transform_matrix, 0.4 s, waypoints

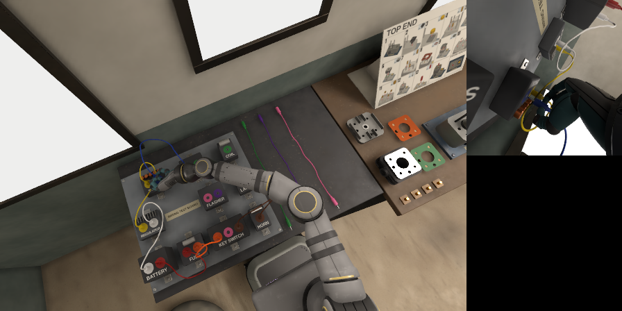R 650 314 86, 80 47 -37, -50 86 0, 2, tips 15 28 90, 16 48 91, 5 37 54. Base. Camera 282 130 901, 35 -11 -93, -45 -89 -6
matrix: -0.318 -0.502 0.804 0.650 -0.180 0.865 0.469 0.314 -0.931 0.004 -0.365 0.086; gripper: 0.002; thumb: 0.015 0.028 0.090; index: 0.016 0.048 0.091; middle: 0.005 0.037 0.054
base: 0.000 0.000 0.000

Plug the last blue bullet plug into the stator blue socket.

matrix: -0.318 -0.503 0.804 0.652 -0.181 0.865 0.469 0.316 -0.931 0.004 -0.366 0.081; gripper: 0.000; thumb: 0.016 0.033 0.089; index: 0.016 0.044 0.089
